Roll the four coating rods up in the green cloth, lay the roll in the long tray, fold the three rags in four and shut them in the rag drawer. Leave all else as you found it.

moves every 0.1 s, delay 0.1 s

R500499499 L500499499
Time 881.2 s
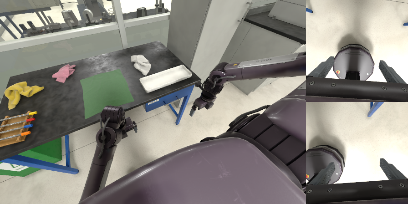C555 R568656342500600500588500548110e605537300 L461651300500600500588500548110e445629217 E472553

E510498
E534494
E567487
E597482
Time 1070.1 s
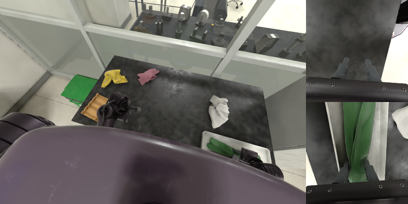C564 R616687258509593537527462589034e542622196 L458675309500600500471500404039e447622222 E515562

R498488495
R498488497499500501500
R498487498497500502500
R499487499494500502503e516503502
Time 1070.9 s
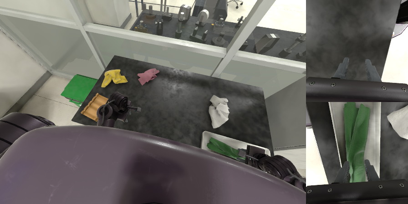C564 R615676258507597525528474592038e554622192 L458675309500600500471500404039e448622222 E515562

R495488505493500503500e576463474
R495488506494499502500e567463489
R496490505495500502500e549471498
R496493503497500502500e531481503
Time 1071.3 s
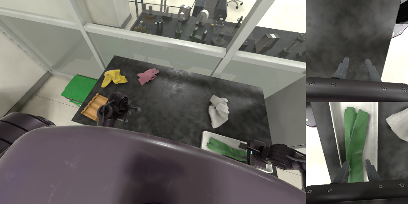C563 R614671260504599514528485595039e585607181 L458675309500600500471500404039e447622222 E515562

R498496502499500501500e515490502
R499498500
hold
hold
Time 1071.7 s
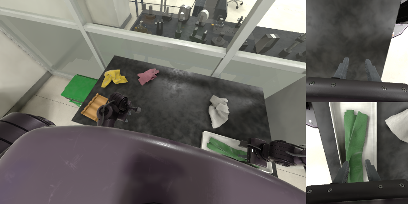C564 R613670261503599512529487595039e594601181 L458675309500600500471500404039e447622222 E515562

R498499504500501500500e506498504
R497499510499502500497e514495507
R495499517499503500500e523491516
R492500524499504501500e529488524
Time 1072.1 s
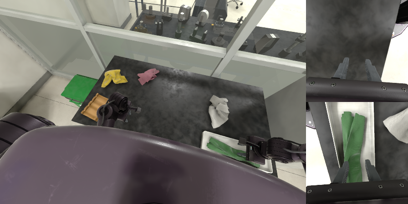C563 R613670264503599511531488594039e597600183 L458675309500600500471500404039e447622222 E515562

R491502529498505501500e531488533
R490503532497506501496e527491539
R490503532498506501500e520495540
R490504530498505501500e512500538
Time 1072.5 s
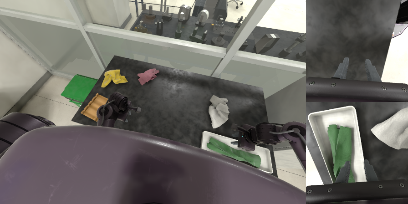C564 R609671278502600508539492592032e609596197 L458675309500600500471500404039e447622222 E515562

R489507530498504501500e506504539
R488509531498504501500e502506540
R488512531498504501500e499507539
R487514530498503501500e496506538
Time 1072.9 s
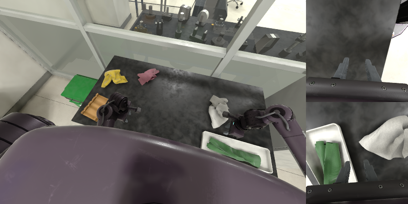C564 R605675291501600504545496589032e613597214 L458675309500600500471500404039e447621221 E515562

R489515526498503500500e495504534
R491515521499503500500e495503528
R494514512499502501500e497501519
R497513504499502501500e497501511
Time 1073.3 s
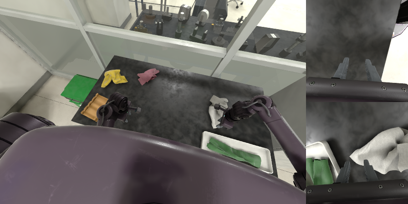C564 R601683302500600501550499587032e611598229 L458675309500600500471500404039e447621221 E515562

R499512500
R499511500
R499510499
R499508499
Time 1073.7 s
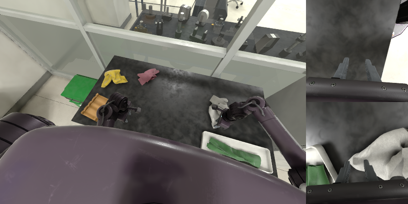C564 R600689303500600500551500586032e609600232 L458675309500600500471500404039e447621221 E515562

R499505500
R499502500
R499500499
hold
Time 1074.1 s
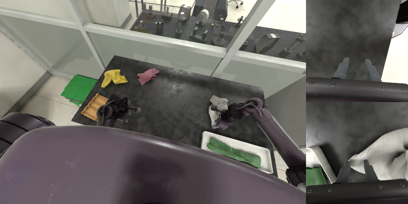C564 R600691303500600500551500586032e609600232 L458675309500600500471500404039e447621221 E515562

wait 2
R499501500
R499503500
R499505500
R499505500
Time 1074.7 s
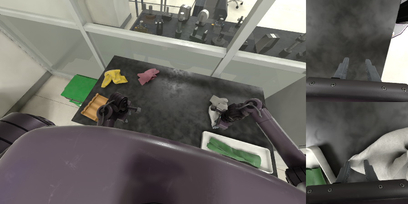C564 R601692303500600500551500586032e609600232 L458675309500600500471500404039e447621221 E515562

R499504500
R499504500500500500497
R499503499500500500509
R499502499
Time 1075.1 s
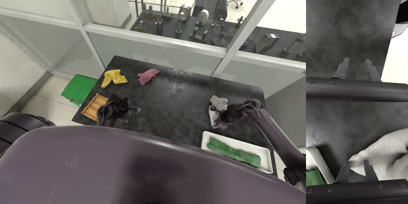C564 R601693304500600500551500586032e608601233 L458675309500600500471500404039e448622222 E515562

R499502499500500500496
hold
R499501499
hold
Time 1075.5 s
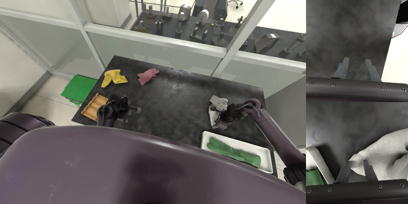C564 R601693304500600500551500586031e608601233 L458675309500600500471500404039e447622221 E515562

hold
hold
R499502499500500499496
hold
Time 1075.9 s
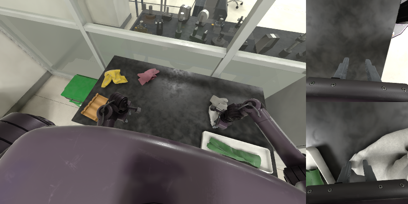C564 R601693303500600500551500586028e608601233 L458675309500600500471500404039e447622221 E515562

hold
hold
R499502499500500500496
hold
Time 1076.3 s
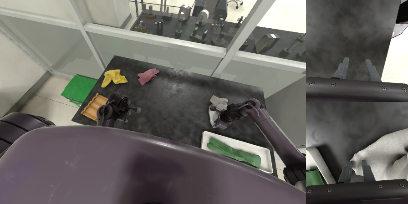C564 R601693304500600500551500586020e608601233 L458675309500600500471500404039e447622221 E515562

hold
hold
R499501498500500500496
hold
R500502499
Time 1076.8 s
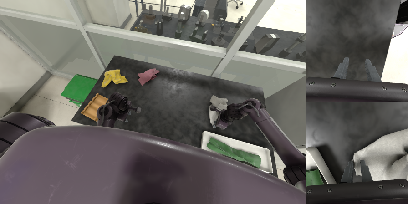C564 R601693304500600500551500586016e608601233 L458675309500600500471500404039e447622221 E515562

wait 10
R499501498
hold
hold
R500502498
